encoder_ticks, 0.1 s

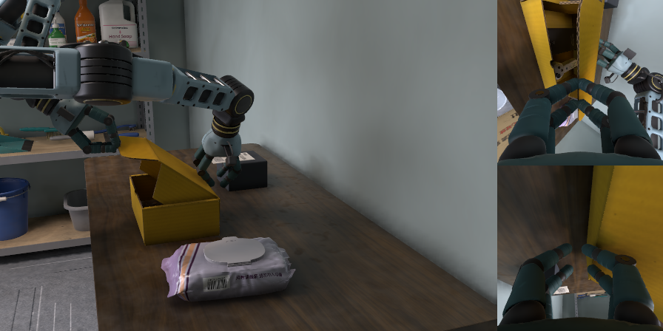R joints 89 14 -107 50 -54 68 27, 577 -35 87, -10 42 -90, -99 -2 10, 13, tips 19 -19 131, 19 10 128, -19 19 131, -19 -19 131. L joints 137 -9 -115 131 -117 71 147, 359 -60 192, 77 -15 -62, 63 1 78, 0, tips 18 3 129, 19 -7 130, -19 -9 130, -19 3 130. Torso joints 631. Base. Camera 308 -1156 445, 29 92 -28, 95 -30 -1
3056,2208,833,2622,1431,2820,2360,13,19,-19,131,19,10,128,-19,19,131,-19,-19,131,3603,1942,745,3543,717,2852,3720,0,18,3,129,19,-7,130,-19,-9,130,-19,3,130,631,0,0,2048

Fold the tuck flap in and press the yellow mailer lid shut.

3056,2210,832,2627,1432,2820,2363,30,19,-19,131,19,28,133,-19,19,131,-19,-19,131,3534,1864,685,3528,604,2939,3805,0,18,0,128,19,0,127,-19,-3,128,-19,-5,127,630,0,0,2048
